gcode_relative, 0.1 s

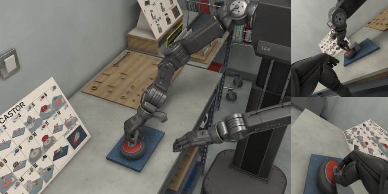R 619 -379 73, 0 0 -100, 84 -53 0, 5, tips 12 23 104, 15 43 101, 5 37 63, -8 34 55, -18 33 50. L 588 -167 117, 12 -27 -96, -41 87 -29, 81, tips 13 10 103, 18 -89 104, 3 -90 105, -11 -90 102, -24 -88 86. Base. Camera 1316 101 938, -68 -41 -61, -52 85 0

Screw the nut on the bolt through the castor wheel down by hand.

T1 G91 G1 X-0.1 Y0.4 Z0.7 A0.0 B0.0 C0.0 S18.2
T1 M100 (index) -0.5 3.4 -0.3
